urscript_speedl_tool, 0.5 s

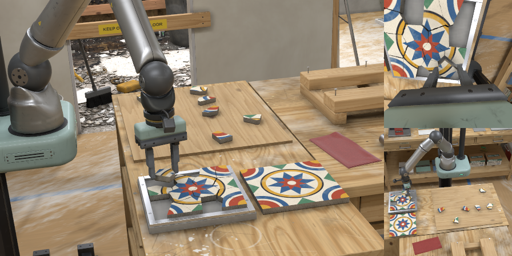R -100 654 1344, 0 100 0, -93 0 -38, 46. Base. Camera 723, -2 38 92, 100 5 0

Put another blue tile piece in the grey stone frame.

speedl(in_tool([0.004, -0.004, 0.033, 0.00, 0.00, 0.00]), a=5)
rq_move(176)
set_base([0.000, 0.000, 0.000])
